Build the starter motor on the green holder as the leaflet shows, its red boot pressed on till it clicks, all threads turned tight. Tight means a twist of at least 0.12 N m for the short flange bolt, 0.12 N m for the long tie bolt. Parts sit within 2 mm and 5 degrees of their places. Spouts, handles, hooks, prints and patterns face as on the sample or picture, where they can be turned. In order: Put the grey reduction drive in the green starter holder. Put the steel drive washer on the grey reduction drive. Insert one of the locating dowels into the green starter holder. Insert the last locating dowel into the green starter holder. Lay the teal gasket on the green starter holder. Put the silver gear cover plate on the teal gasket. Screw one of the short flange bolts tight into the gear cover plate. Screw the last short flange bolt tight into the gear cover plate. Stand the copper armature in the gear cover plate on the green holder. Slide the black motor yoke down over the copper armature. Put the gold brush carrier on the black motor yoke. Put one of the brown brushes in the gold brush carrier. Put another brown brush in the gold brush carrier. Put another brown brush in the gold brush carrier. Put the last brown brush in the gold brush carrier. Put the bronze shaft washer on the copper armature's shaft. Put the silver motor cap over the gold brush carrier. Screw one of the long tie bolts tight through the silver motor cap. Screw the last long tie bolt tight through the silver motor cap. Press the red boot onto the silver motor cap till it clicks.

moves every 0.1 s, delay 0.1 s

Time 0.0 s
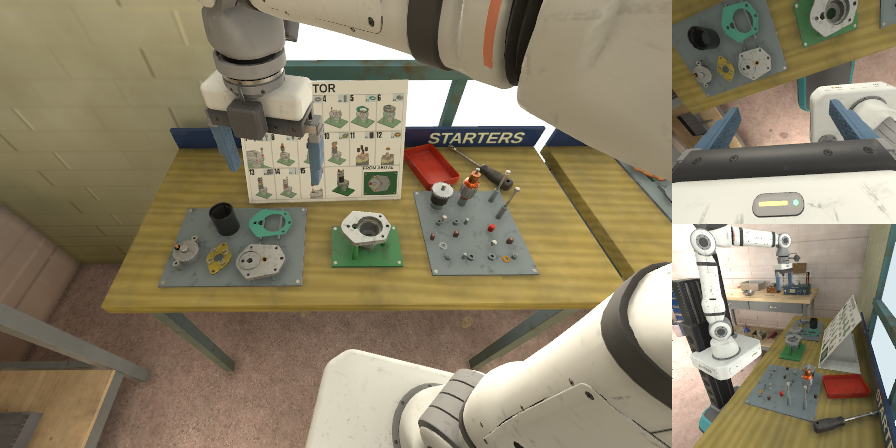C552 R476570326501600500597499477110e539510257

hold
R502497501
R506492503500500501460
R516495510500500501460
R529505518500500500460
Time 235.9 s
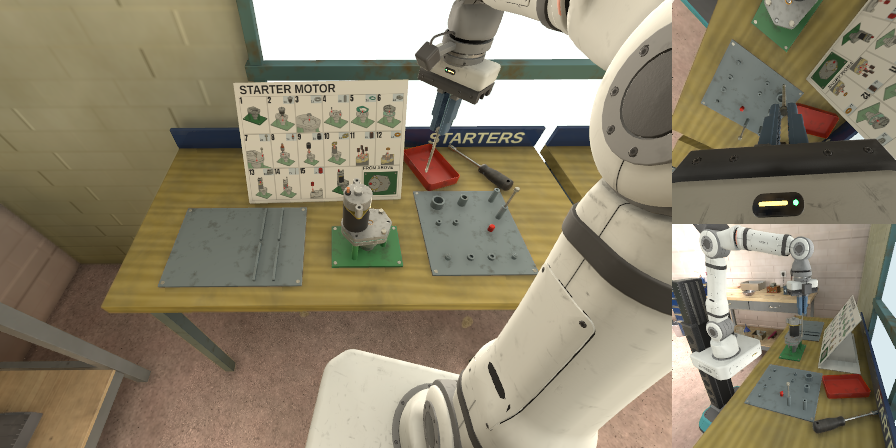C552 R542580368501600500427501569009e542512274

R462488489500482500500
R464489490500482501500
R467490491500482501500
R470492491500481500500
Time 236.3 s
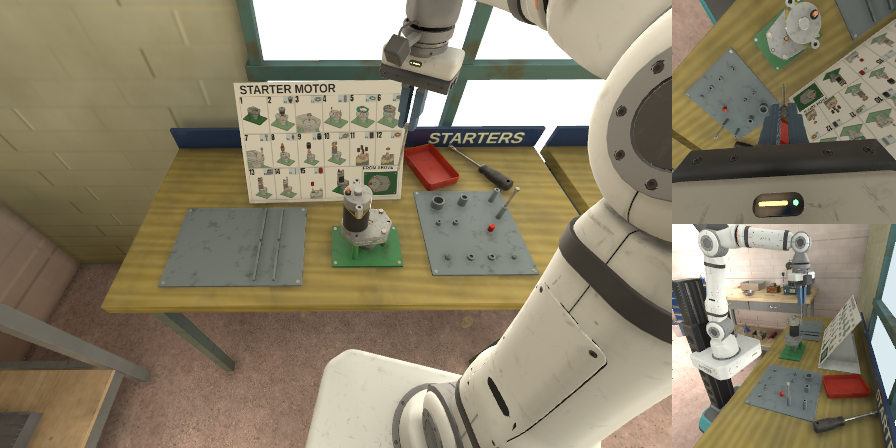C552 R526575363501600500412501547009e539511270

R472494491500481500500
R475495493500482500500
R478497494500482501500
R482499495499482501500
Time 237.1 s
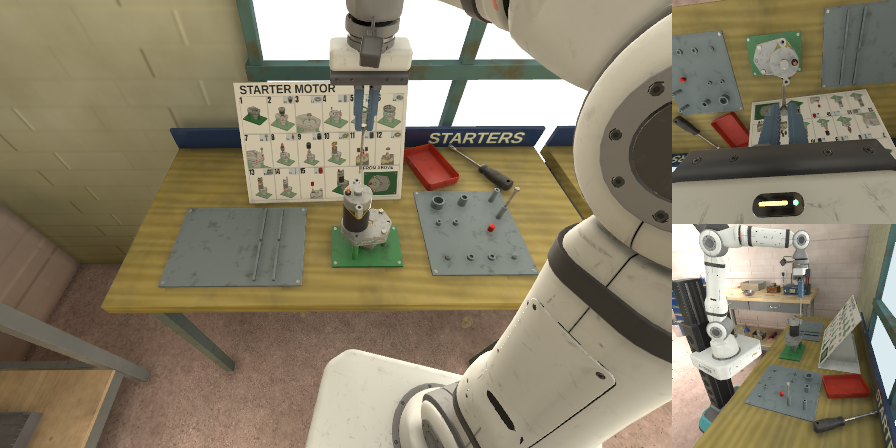C552 R509573358501600500400501493009e537511269

R500504500
R501502500
hold
hold
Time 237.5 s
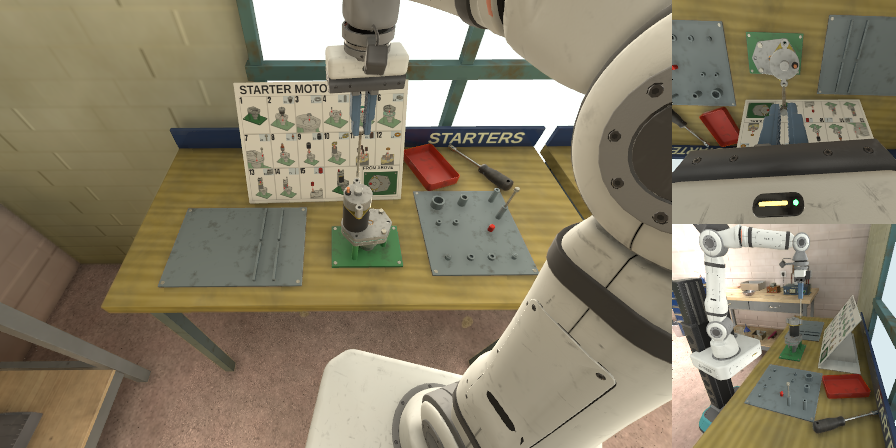C552 R508575358501600500401501488009e537511270

R500503500
R500506500501500500500
R500509500
R500510500
R500516500
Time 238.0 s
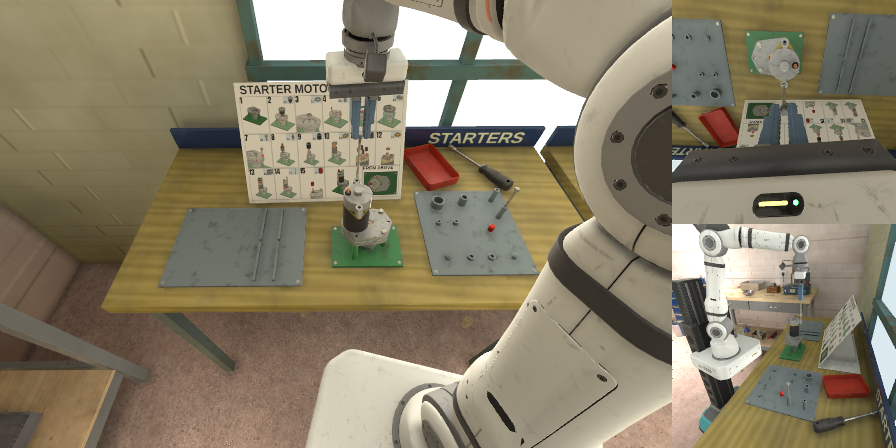C552 R508578358501600500401501488009e537511269

R500522500
R500526500
R500527500
R500528500
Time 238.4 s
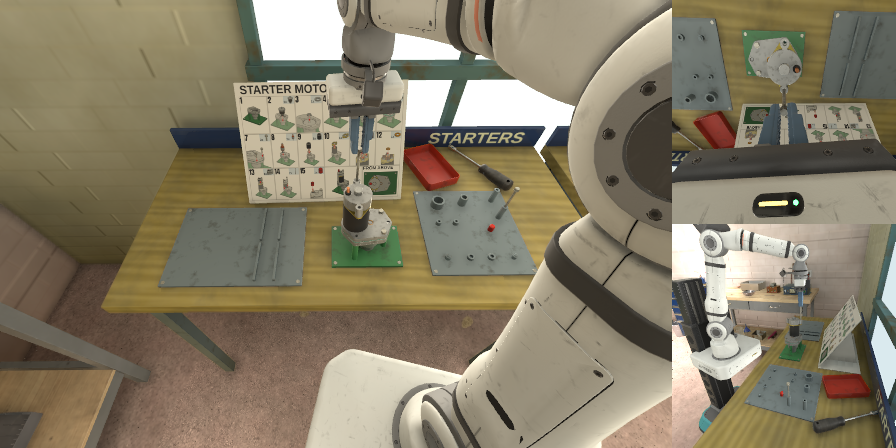C552 R508588358501600500401501488009e537511271

R500527499
R500523499
R500518500
R500514500
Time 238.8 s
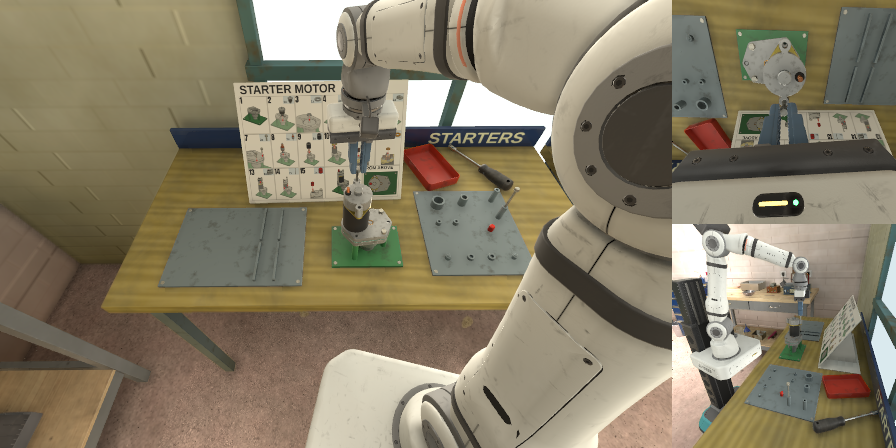C552 R508598358501600500401501488009e536512273

R500511500
hold
R500501500
hold
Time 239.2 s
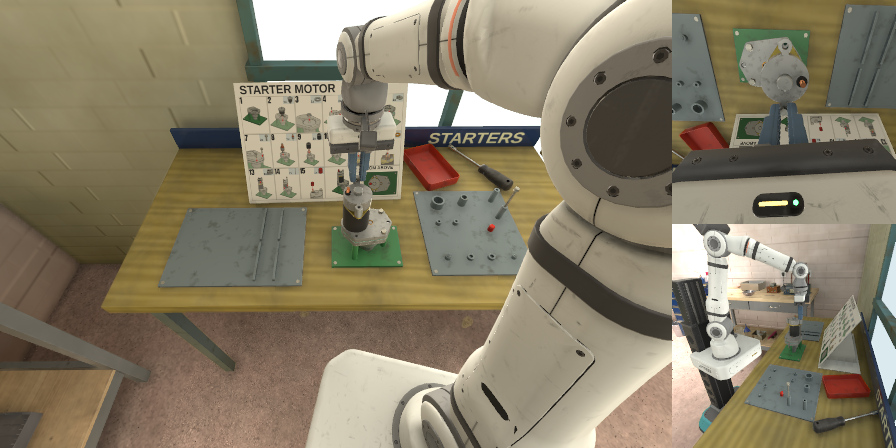C552 R509602358501600500401501488009e536512274

hold
R500501500500523501500
R500501500500546501500
R500501500500556500500
R500501500500557500500
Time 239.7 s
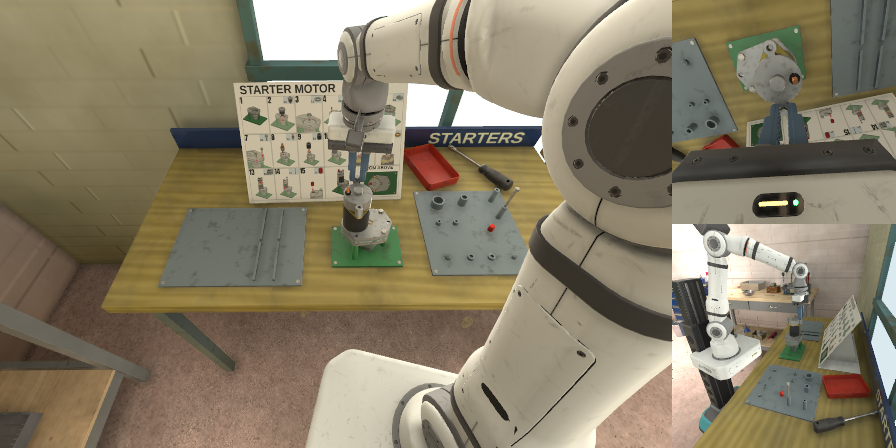C552 R508602358500600501405500530009e536512274

R500501500500557501500
R500501500500557501500
R500501500499557500500
R501501500499557500500
